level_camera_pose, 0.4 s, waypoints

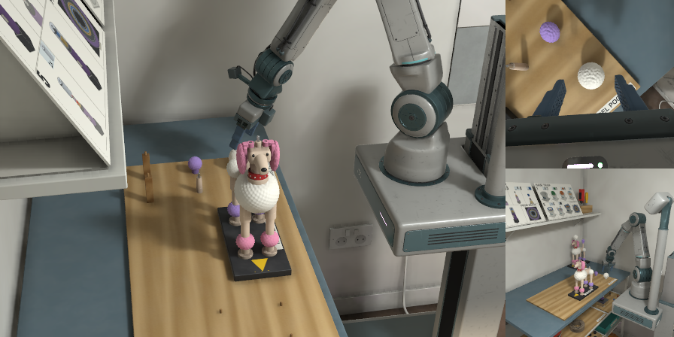R -23 930 1648, -33 93 18, 48 0 88, 68. Camera 1037, 0 53 85, 100 0 0
R494732662467593518548500588068

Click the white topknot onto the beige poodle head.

R492748664466592519549500587068
